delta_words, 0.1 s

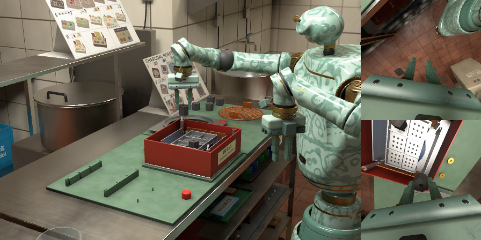R 7 523 1698, 1 100 1, -100 1 -6, 34. L 278 529 1229, 0 100 0, 96 0 27, 25. Base. Camera 1567, 0 32 95, 100 1 0

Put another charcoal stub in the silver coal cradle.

R left 6 up 3 near 62 tipnear 1 cw 1 tipleft 1 close 5 L right 0 tipaway 0 B500500500
